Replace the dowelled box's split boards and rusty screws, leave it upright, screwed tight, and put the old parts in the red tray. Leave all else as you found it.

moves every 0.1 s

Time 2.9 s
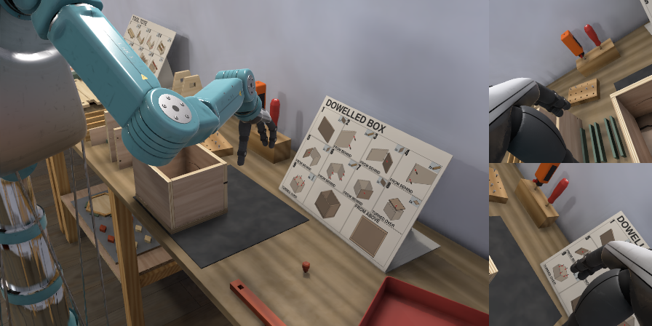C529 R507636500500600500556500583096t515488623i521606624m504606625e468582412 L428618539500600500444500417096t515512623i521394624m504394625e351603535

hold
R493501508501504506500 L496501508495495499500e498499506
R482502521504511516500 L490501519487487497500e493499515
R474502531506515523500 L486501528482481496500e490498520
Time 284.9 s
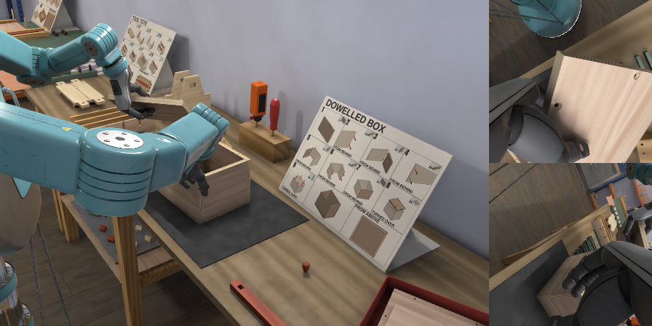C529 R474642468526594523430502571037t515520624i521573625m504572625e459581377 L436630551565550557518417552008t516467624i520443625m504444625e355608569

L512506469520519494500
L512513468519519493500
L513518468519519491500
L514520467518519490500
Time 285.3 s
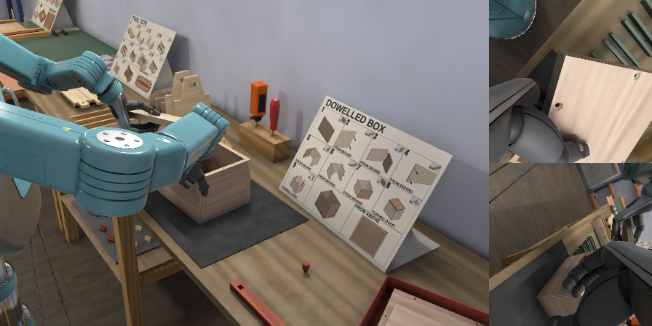C529 R474642468526594523430502571037t515520624i521573625m504572625e459581377 L442635537584526547518404521008t516467624i520443625m504444625e359613564

L514522466517519489500
L515525464517519488500
L516531463516519486500t501465483m501512494
L516535464514518487500
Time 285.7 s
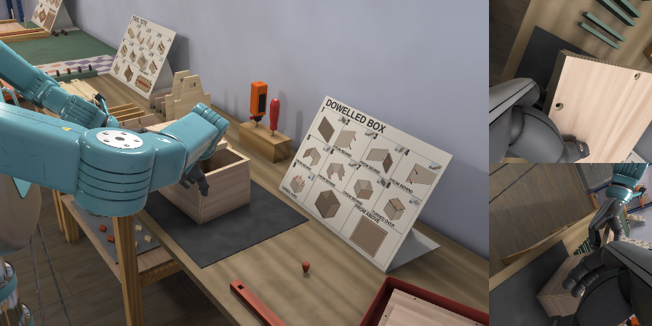C529 R474642468526594523430502571037t515520624i521573625m504572625e459581377 L449645521597501526503400495008t516467624i520443625m504444625e359620558

L509524477509512491500
L503509492
hold
hold
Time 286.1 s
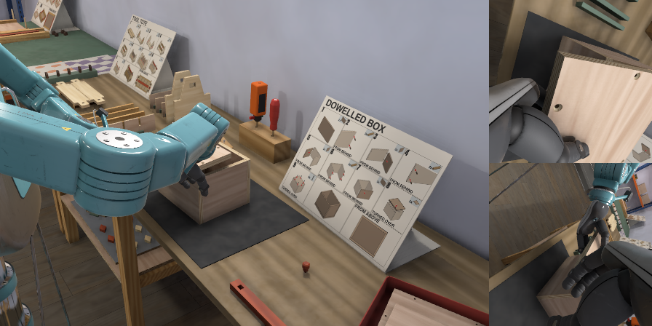C529 R474642469526594523429502571037t515520624i521573625m504572625e459581377 L451649517598495519497401489008t516467624i520443625m504444625e358622555

L500500501500500500500
L500501500
L500506500500502500500
L500511499499503501500
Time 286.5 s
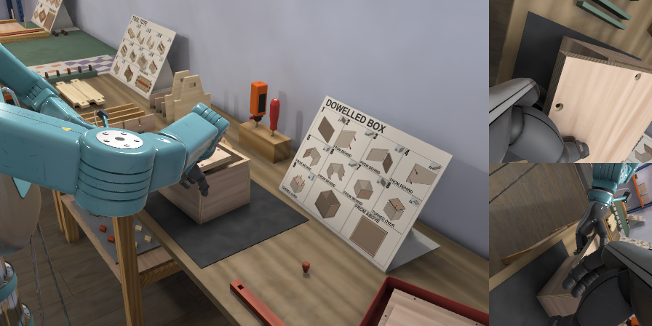C529 R474642468526594523430502571037t515520624i521573625m504572625e459581377 L451651517598495517497401490008t516467624i520443625m504444625e358622555

L500511500
L500507499499501500500
L500504499
L500502500
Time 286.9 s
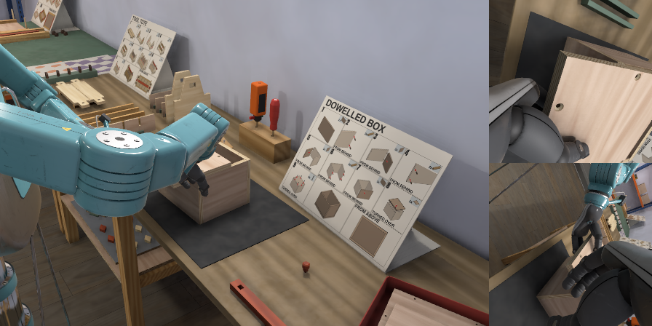C529 R474642468526594523430502571037t515520624i521573625m504572625e459581377 L451654517599496516498400491008t516467624i520443625m504444625e357622555

hold
hold
Rt500497500i500503500m501503500 L500500500t500473489i500519492m501509496
Rt500492500i500509500m501509500 Lt500490497i500507498m500503499
Rt500487500i500514500m500514500 Lt500501500i500499500m500499500
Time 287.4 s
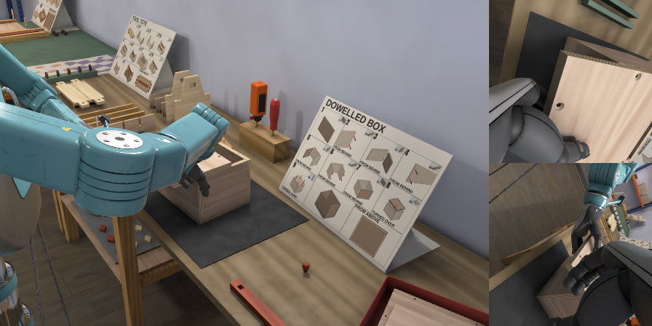C529 R474642468526594523430502571047t515516624i521578625m504578625e459581377 L451655517599496516497400491010t516468624i520442626m504443626e357622555

Rt500483500i500517500m500517500 Lt500501500i499499500
Rt500482500i500518500m500518500 Lt500502500i499498500m500498500
Rt500481499i500518499m500518500 Lt500502500m500498500
Rt500485498i500513499m500515500 Lt500505499i500494499m500493499
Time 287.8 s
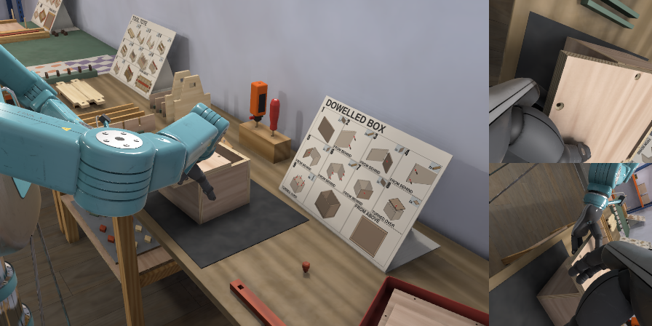C529 R474642468526594523430502571091t515494624i521601625m504600625e459581377 L451655517599496516497400491015t516470624i519440626m504441626e357622555

Ri500508498 Lt499509500i501488499m500488499
Lt499513500i501484500m500484500
hold
Ri500502499 Lt500506500i501493500
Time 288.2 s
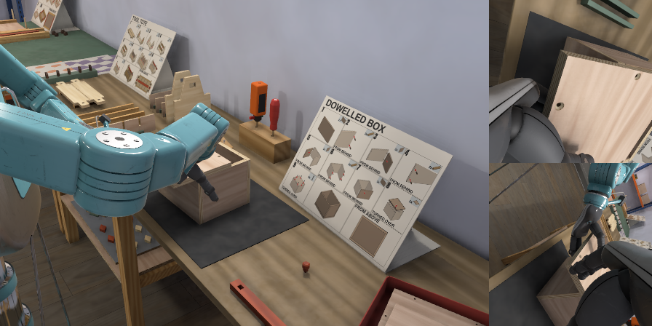C529 R474642468526594523430502571096t515488623i521602625m504606625e459581377 L451655517599496516497400491043t515482624i520424626m504425625e357623555

Li501498500m500497500
hold
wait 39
L498500501
L491500506
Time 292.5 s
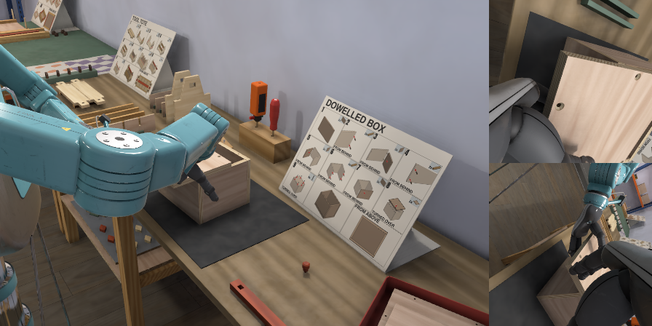C529 R474642468526594523430502571096t515488623i521602625m504606625e459581377 L451655517599496516497400491045t515484624i521423625m504423625e357622556

L482500513
L472500521
R497501501 L464500526
R485505508 L461500528
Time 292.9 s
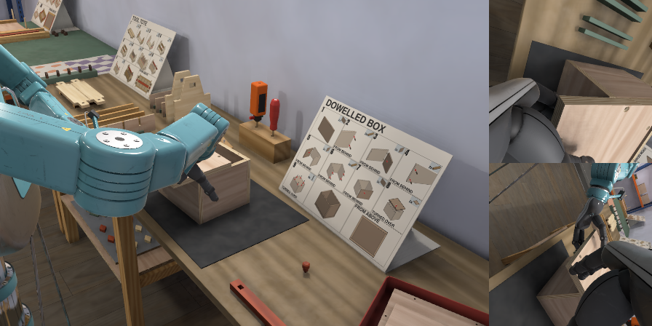C529 R474643469526594523430502571096t515488623i521602625m504606625e459581377 L440655525599496516497400491045t515484624i521423625m504423625e347617563

R472510515e502500509 L462499528
R465512520e503500513 L465496531
R464512520 L470492534
R464513520 L482485538
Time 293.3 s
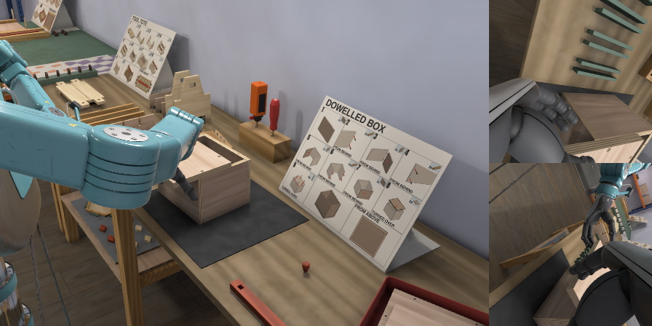C529 R461647476526594523430502571096t515488623i521602625m504606625e460582382 L425653538599496516497400491045t515484624i521423625m504423625e333604572

R465513522 L494479540
R468512526 L502475541
R472511530 L504476538
R475510533e498507535 L503484524
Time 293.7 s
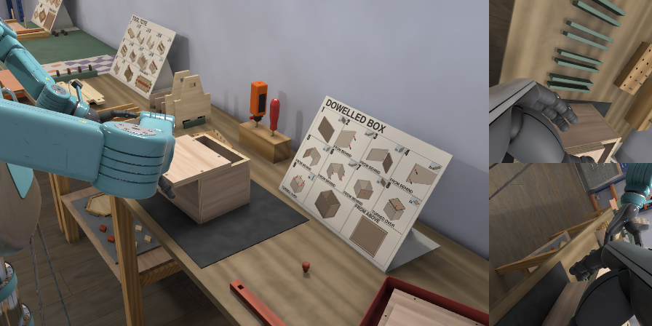C529 R447652487526594523430502571096t515488623i521602625m504606625e460585393 L424643554599496516497400491045t515484624i521423625m504423625e327587578

R478510535e496507537 L501494509
R480508536e494507538
R482506535e493507535
R489502523
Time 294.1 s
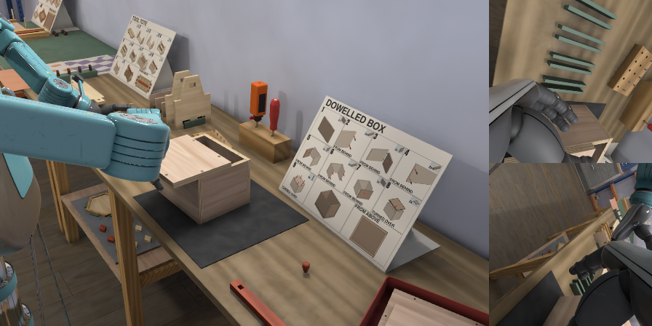C529 R439656502526594523429502571096t515488623i521602625m504606625e458588409 L425642557599496516497400491045t515484624i521423625m504423625e326584578

hold
R500499500501500500500
hold
L500500500
